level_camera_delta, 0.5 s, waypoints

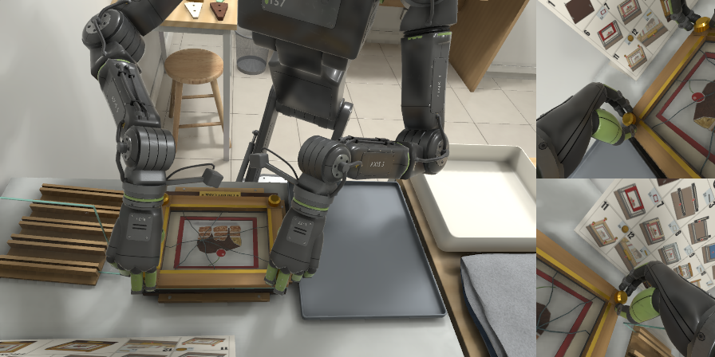R -157 592 293, -16 99 -1, 5 0 -100, 22, tips 15 29 125, 24 67 125, 7 63 125, -10 43 56, -22 42 51. L 75 592 305, 0 100 0, 33 0 94, 22, tips 16 -29 125, 24 -65 125, 6 -66 125, -11 -43 56, -22 -42 51. Base. Camera 1452, 7 75 66, 100 -9 0

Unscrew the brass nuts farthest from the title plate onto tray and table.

R501500500501611501496t501506498i500500500m500499499r500497509l501497509 L501500499500609501495t499496500i500503500m501502501r501503510l501503508 B500500500
